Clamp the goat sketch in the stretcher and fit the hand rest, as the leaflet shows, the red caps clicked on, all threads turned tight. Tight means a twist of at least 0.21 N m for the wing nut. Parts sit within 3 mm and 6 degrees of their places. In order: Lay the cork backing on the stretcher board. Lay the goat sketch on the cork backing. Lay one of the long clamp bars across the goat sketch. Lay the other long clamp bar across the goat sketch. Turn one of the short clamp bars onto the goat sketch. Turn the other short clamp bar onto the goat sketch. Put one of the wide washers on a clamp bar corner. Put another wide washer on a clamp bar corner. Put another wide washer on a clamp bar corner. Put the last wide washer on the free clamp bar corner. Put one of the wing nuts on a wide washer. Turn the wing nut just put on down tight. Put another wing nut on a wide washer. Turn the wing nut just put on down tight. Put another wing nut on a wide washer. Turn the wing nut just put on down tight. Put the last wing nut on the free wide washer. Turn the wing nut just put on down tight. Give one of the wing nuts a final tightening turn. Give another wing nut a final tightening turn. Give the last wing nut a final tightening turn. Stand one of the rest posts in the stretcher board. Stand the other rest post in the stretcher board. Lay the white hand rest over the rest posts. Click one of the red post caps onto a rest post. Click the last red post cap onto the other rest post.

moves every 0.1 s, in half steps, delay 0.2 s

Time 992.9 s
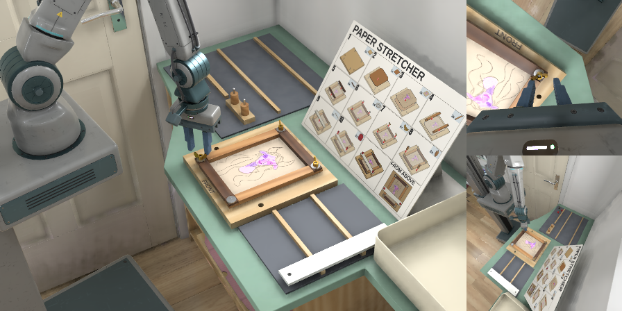C540 R462753557499600500408499539034e436611568

R458500495
R463502520
R481502539
R503500550
R517500541
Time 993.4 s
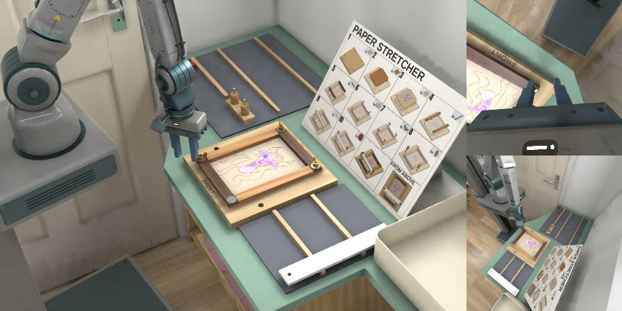C540 R454753553500600500408500540035e436608559

R512500523
R505500508
hold
hold
R500490500
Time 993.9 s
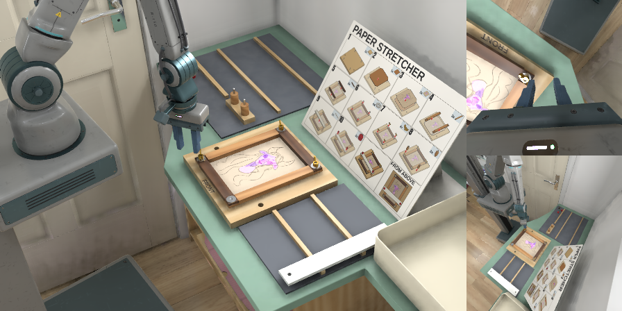C540 R456753560500600500408500539034e434609567

R500480504500496500500
R496476526500472500500
R493480553500446500500
R489488575500420500500
R486496589500404500490
